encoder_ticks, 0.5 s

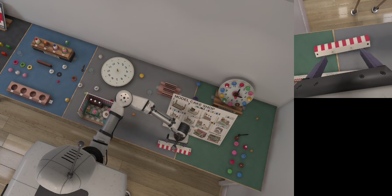R joints -1 99 102 103 -105 -75 -104, 541 -379 78, -14 -1 -99, -11 99 1, 97. Torso joints 649. Base. Camera 185 -263 1643, 34 9 -94, 34 -94 3
2032,3175,3207,3218,855,1196,868,97,649,0,0,2048

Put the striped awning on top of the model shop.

2042,3161,3223,3212,876,1214,872,97,648,0,0,2048
